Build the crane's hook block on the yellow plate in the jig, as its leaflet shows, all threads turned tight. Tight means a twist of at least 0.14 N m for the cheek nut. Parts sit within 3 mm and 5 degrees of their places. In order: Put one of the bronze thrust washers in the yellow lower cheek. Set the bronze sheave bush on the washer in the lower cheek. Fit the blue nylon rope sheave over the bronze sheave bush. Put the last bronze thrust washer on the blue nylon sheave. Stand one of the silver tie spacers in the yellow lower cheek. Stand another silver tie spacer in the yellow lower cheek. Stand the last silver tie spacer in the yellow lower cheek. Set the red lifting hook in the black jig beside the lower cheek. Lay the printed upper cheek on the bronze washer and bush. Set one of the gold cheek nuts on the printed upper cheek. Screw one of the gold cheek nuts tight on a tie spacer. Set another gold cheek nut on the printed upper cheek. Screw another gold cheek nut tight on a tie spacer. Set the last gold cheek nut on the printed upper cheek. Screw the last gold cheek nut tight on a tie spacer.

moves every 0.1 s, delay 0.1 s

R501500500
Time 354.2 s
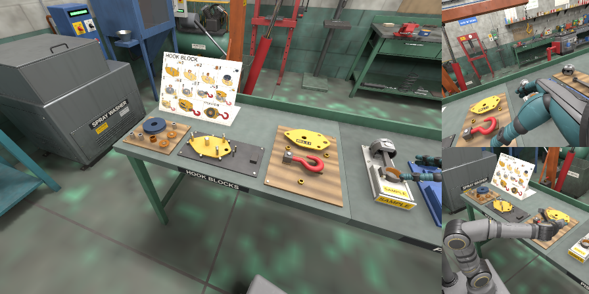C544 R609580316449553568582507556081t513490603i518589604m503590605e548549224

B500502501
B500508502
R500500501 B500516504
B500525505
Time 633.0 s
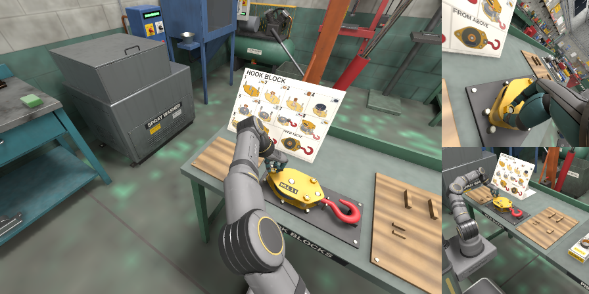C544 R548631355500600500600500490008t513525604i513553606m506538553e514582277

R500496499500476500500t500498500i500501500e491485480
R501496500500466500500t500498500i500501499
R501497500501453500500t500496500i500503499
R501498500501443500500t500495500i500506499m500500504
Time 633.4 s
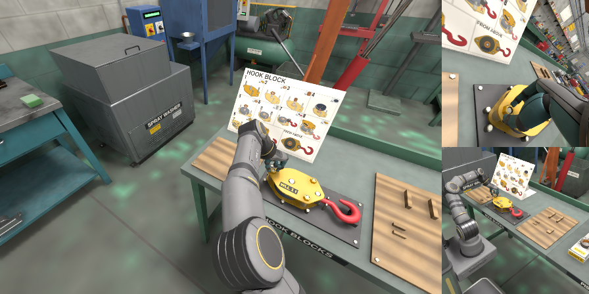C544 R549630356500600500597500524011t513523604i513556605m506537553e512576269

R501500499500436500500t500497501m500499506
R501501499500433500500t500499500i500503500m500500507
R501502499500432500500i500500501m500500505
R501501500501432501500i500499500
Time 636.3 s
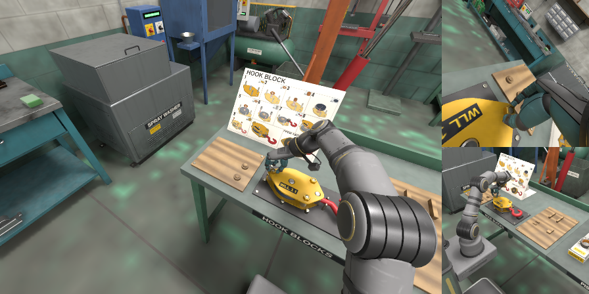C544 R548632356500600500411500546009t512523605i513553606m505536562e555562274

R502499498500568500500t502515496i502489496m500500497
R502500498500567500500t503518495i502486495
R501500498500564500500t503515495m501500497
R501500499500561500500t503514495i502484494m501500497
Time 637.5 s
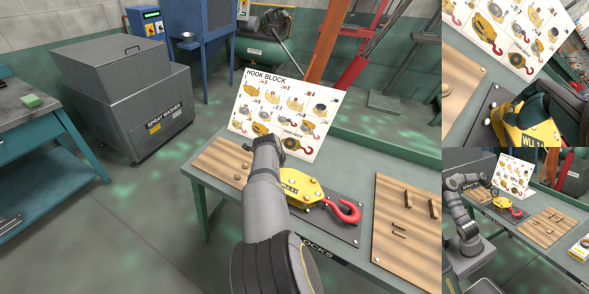C544 R549632355498600500589501546006t514526604i513552605m506536554e514570265

R499499499499558499500
R499499499499545499500
R500499499500528499500
hold
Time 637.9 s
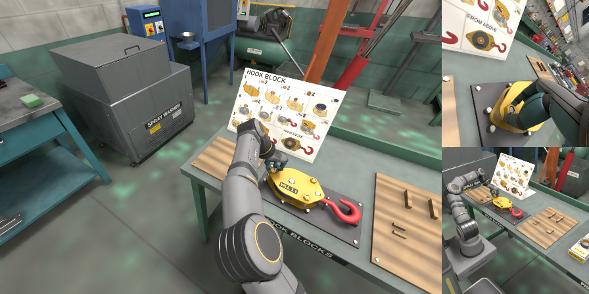C544 R548632355500600500600500492006t513526604i513553605m506537553e513583277

R500499499500504500500
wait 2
R500498499t501509497i502490497
R500497499500497500500t500502499i500498499
R500496499500492500500t500499500i500501500
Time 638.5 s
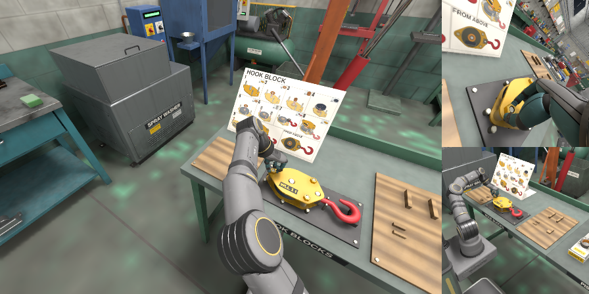C544 R548632355500600500599500488007t513526604i513553605m506537553e514583278

R501496500500485500500t500498500i500501500
R501496500500474500500t500498500i500501500
R501497500500463500500t500497500i500502500
R501497500500449500500t500497500i500503500
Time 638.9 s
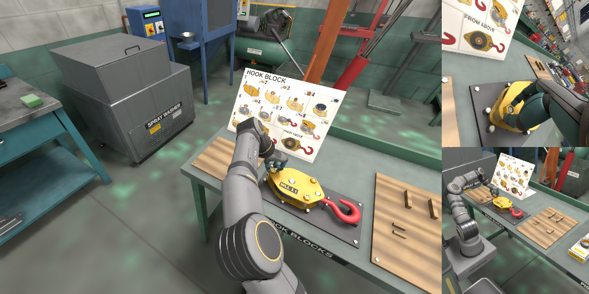C544 R548631356500600500600500507010t513524604i513556605m506537553e512578272

R502498499500437500500t500497500i500502500m500500502
R502500499500428500500t500497500m500500505
R501502499500426501500i500501500
R500501500501429501500m499500505
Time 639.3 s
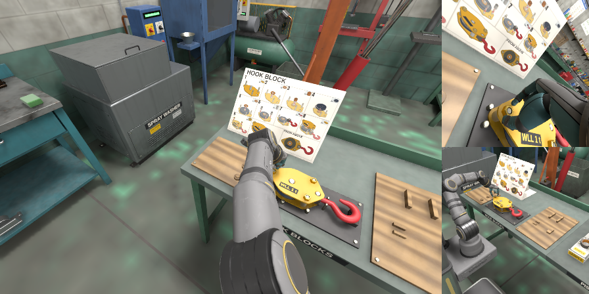C544 R549630356499600499572501569014t513521604i513558605m506537556e522562260

R500499500502434501500m499500504
R501496501502439500500m500499503
R501496501502441500500m500500503
R502497501502443500500
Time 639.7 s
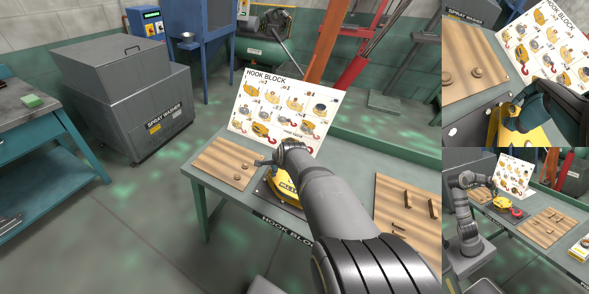C544 R548631355500600498507502600015t513520604i513559605m505536561e543553258

R501499502502446501500m500500501e527505518
R501500502502451502500
R501501502502464503500
R501501501501479502500
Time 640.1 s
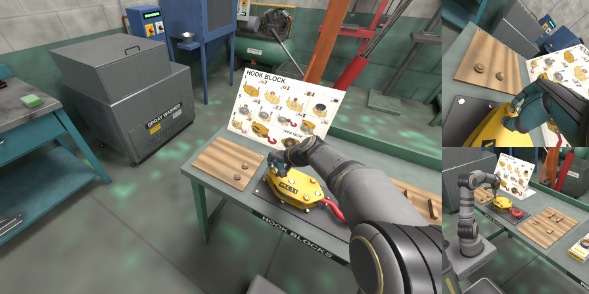C544 R548632355501600499450501587015t513520604i513559605m505536562e551555264

hold
hold
hold
R502499500i500499500
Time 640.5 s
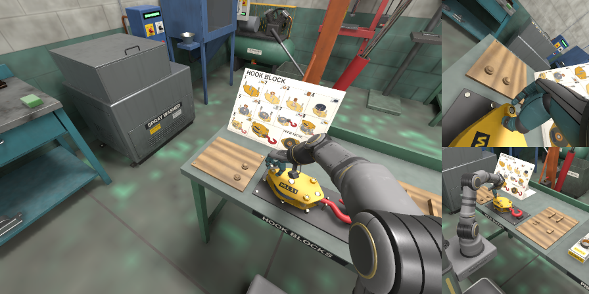C544 R548632356500600500440500580015t513520604i513559605m505536562e552556265

Rt500504500i500495500
R502499500
Ri500495500
Rt500503501i500495500
R501500500500503500500t500503501i500495500
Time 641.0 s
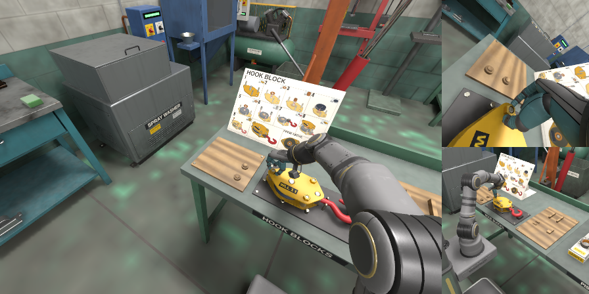C544 R549632356500600500440500580009t513523604i513555605m505536562e552556265

R501500500500515500500t500503500i500500499
R501500500500528500500t500501499i500497499
R501500499500539500500t501514495i502485495m500500499
R501500499500544500500t503526489i505473488m500500497
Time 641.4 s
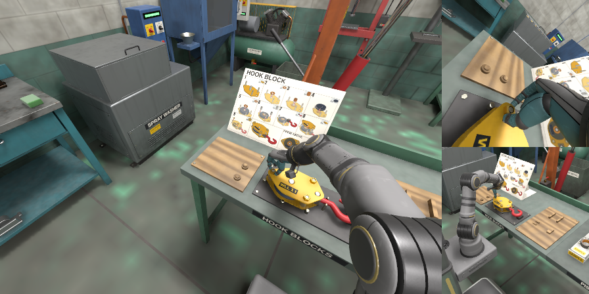C544 R549632356500600500451500587008t513525605i513554605m505536562e551555263

R501500499500545500500t505533483i507466481
R501500499500545500500t505532484m500500497
R501500500500545500500m500500497e458505495
R501500500500546500500
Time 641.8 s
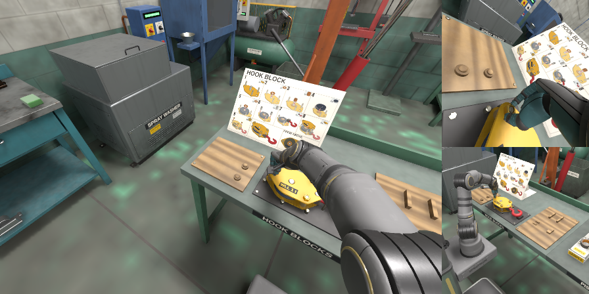C544 R549632356499600499504501600005t512527604i513552605m505537559e541554258

R501499500500546499500m500500497
R501499500500546499500
R500499499500546498500
R500499499500546499500t507533483m500500498
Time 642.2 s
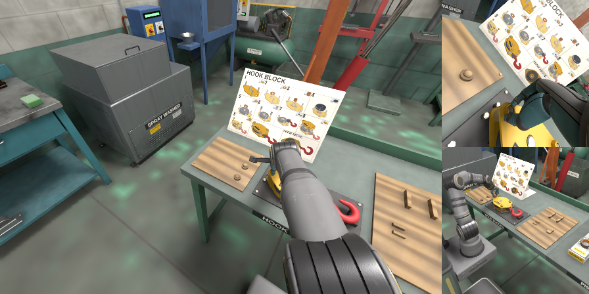C544 R549632356499600500552501585005t511526604i514551605m505537556e524560260

R500499499500546499500
R501499499500546499500
R501499499500542499500i506468482m500501498
R500499499500538500500
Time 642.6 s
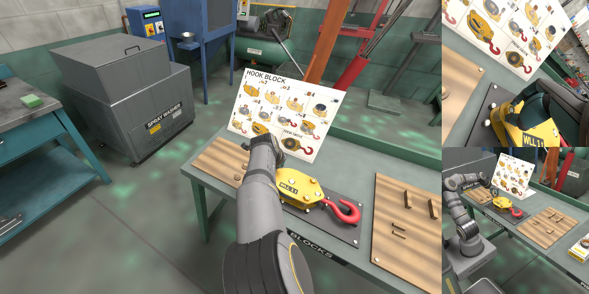C544 R549632356500600500588500548005t510527604i514551605m506537554e513571265

R500499499500533500500
R501499499500529500500t511533483
R501499499500525500500
R501499499500521500500
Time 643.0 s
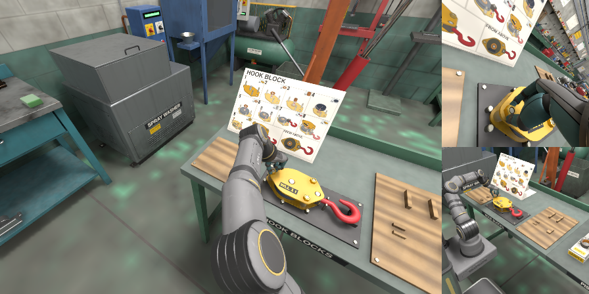C544 R549632356500600501599500513005t507527604i514551605m505538552e512579272

R500499499499519500500
R500499499499517501500t514533483i506469482
R500499499499515501500
R500499498500513500500t516533482
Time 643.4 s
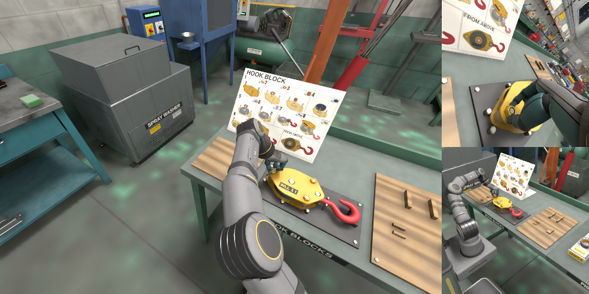C544 R549632356500600500600500492005t506527603i514551605m505538552e514583277

R500499498500509500500
hold
Rt519533482
hold
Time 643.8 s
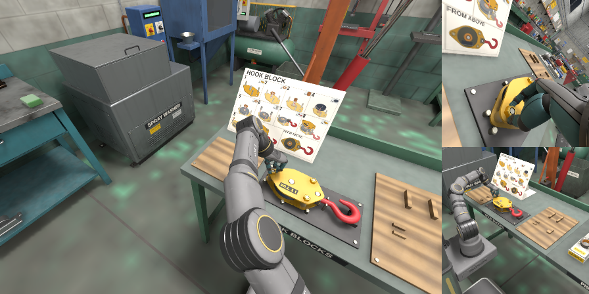C544 R549632356500600500598500483004t505527603i514551605m505538552e515584279

hold
Rt512518494i502483493
Rt499500500i500499500
Rt500499500i500501500
Rt500498500i499501500
Rt501498500i499502500
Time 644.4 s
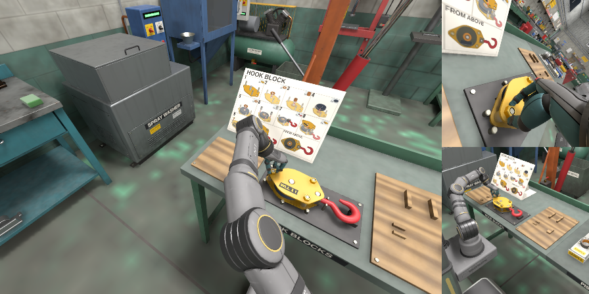C544 R548632355500600500598500482007t504525603i515553606m505538552e515584279

Rt501498500
Rt504491500i499508499m500499504
Rt506488501i499514499m500500505
Rt506491501m500500506
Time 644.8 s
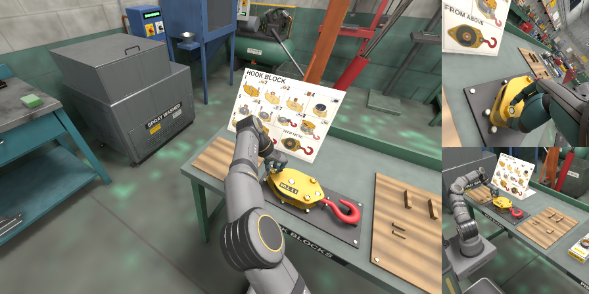C544 R548632355500600500598500482015t506520603i514558605m506537554e515584279

Rt504495501i499505500m500500505
Rm500500504
Rt502500500m500499503
Ri500499500
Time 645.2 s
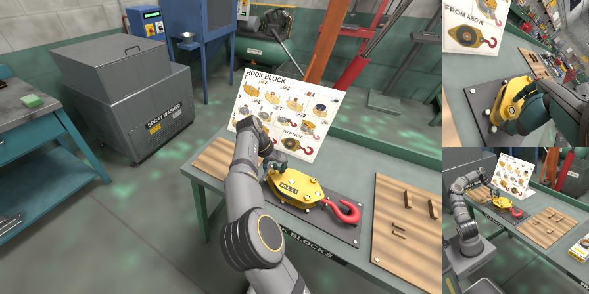C544 R548632355500600500598500482026t512513605i513566605m505537561e515584279

Rt501500500
Rm500500501
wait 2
Re505495501
Re510489500
R501499500e514486500
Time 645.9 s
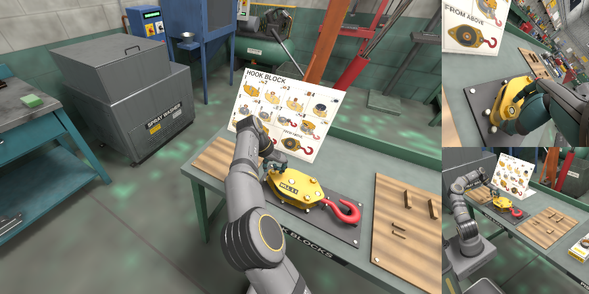C544 R549632355500600500598500482025t512513604i513566605m505536562e516583279

R501493500502498500500e511482495
R501485499506494499500
R500476497510490498500
R500470494513487498500
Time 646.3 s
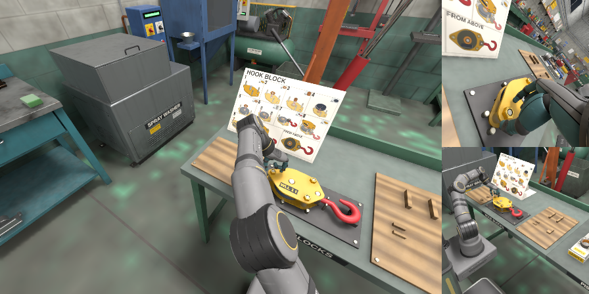C544 R548628355501600505599500487025t512513604i513566605m505536562e518576275

R501465490515485497500
R502462483517483497500
R502461477518482496500
R501462473518481496500
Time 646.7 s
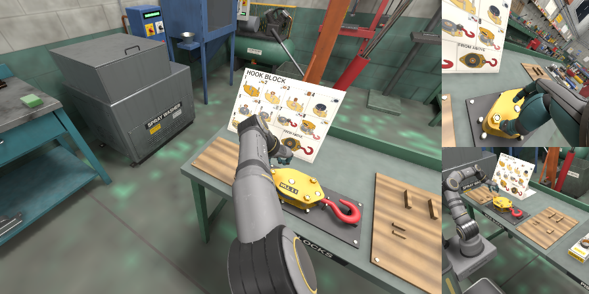C544 R549616352502597524600497505025t512513604i513566605m505536562e518563259

R501468474516483496500
R501476479513485497500
R501485485509490498500
R501492492
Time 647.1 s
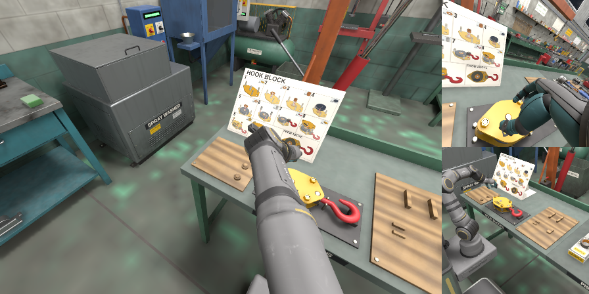C544 R549607345500592539597491522025t512513604i513566605m505536562e524554241

hold
R501498499500499500500
R501499500
hold
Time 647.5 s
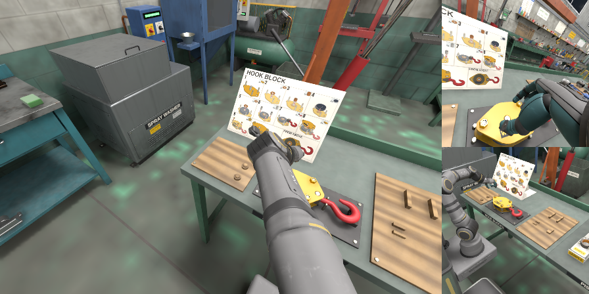C544 R549606344499591541597491523025t512513604i513566605m505536562e525554239

hold
hold
hold
hold
